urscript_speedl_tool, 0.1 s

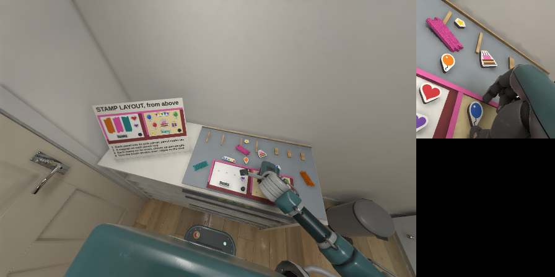R 251 650 254, 4 100 7, 42 -8 90, 23, tips 15 20 124, 15 73 126, 6 44 68, -10 42 60, -21 41 55. Base. Head 14 54. Camera 697, 0 81 59, 100 0 0

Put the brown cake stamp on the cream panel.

speedl(in_tool([0.007, 0.089, -0.049, 0.07, -0.05, 0.17]), a=5)
rq_move(193)
set_thumb([0.000, 0.000, 0.000])
set_index([0.000, 0.000, 0.000])
set_middle([0.000, 0.000, 0.000])
set_ring([0.000, 0.000, 0.000])
set_little([0.000, 0.000, 0.000])
set_base([0.000, 0.000, 0.00])
set_head([0.00, 0.00])
